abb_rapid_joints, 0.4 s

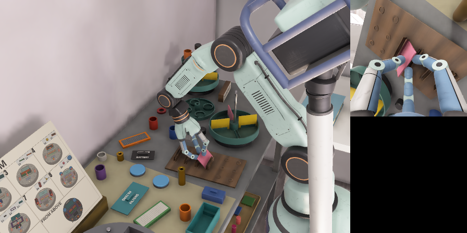R joints 17 26 106 -3 63 -12, 333 -135 51, -42 2 -91, 90 -5 -42, 19, tips 0 -16 147, 15 8 147, -16 9 147. Torso joints 222. Base. Camera -8 947 1025, 30 -76 -58, -94 -35 -3
MoveAbsJ [16.9,26.5,105.6,-3.4,62.7,-11.7], vmax, fine, tool0;
g_MoveTo 18.8;
Set_thumb [0.0,-16.1,147.1];
Set_index [15.1,8.5,147.0];
Set_middle [-16.2,9.2,146.7];
Set_torso [222.0];
Set_base [0.0,0.0,0.0];

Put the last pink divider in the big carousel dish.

MoveAbsJ [17.2,25.3,107.9,-3.5,61.8,-11.9], vmax, fine, tool0;
g_MoveTo 0.0;
Set_thumb [0.0,-6.7,147.1];
Set_index [7.4,3.9,147.0];
Set_middle [-8.9,5.8,146.8];
